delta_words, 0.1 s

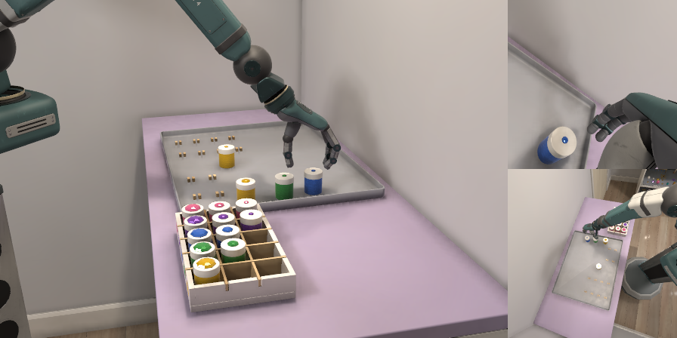R 106 417 1099, 0 100 -1, 100 0 0, 62, tips 15 9 125, 21 85 125, 4 85 126. Base. Camera 504, -1 37 93, 100 2 0

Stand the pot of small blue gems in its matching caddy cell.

R right 12 down 1 away 25 tipaway 1 ccw 1t500500500i500500500m500500500 B500500500
